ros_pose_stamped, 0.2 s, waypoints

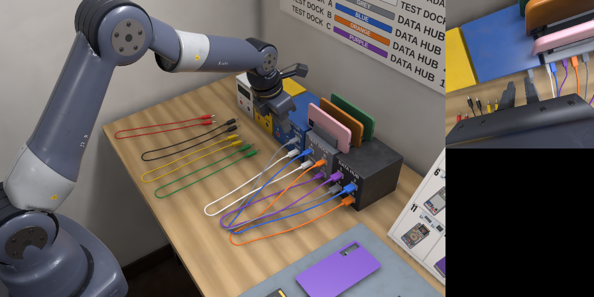R 666 -126 111, 28 -10 -96, -33 -95 0, 22. Camera -18 -600 771, 53 54 -66, 65 -75 -9
pose: {position: {x: 0.6664, y: -0.1258, z: 0.1112}, orientation: {x: 0.975, y: -0.164, z: 0.147, w: 0.026}}
gripper: {position: 0.0219}

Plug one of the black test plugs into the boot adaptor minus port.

pose: {position: {x: 0.6692, y: -0.0797, z: 0.1144}, orientation: {x: 0.975, y: -0.164, z: 0.147, w: 0.025}}
